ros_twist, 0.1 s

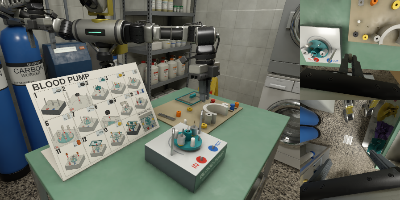R 295 -172 314, 0 0 -100, 0 100 0, 110. L 361 588 180, 9 11 -99, -80 60 0, 11. Base. Camera 1026 580 440, -88 -26 -40, -29 96 1

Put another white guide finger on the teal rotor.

right_twist: {linear: {x: 0.000, y: 0.000, z: 0.000}, angular: {x: 0.00, y: 0.00, z: 0.00}}
right_gripper: {position: 0.110}
left_twist: {linear: {x: 0.215, y: -0.005, z: 0.062}, angular: {x: 0.00, y: 0.00, z: 0.00}}
left_gripper: {position: 0.000}
cmd_vel: {linear: {x: 0.000, y: 0.000}, angular: {z: 0.00}}
